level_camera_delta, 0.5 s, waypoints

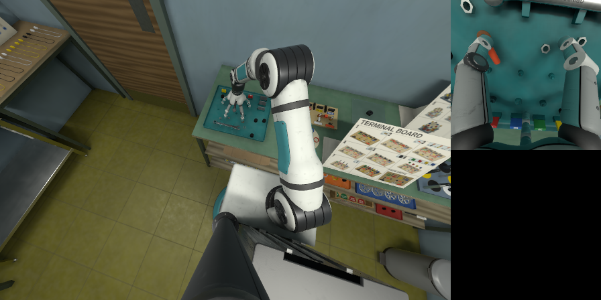R 65 790 585, 0 100 0, -45 0 89, 158, tips 0 -90 146, 85 -27 146, 53 72 146, -53 73 147, -85 -28 146. Base. Camera 818, 0 93 36, 100 0 0

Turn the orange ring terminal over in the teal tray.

R500506498t500500500i500500500m500500500r500500499l500500500 B500500500
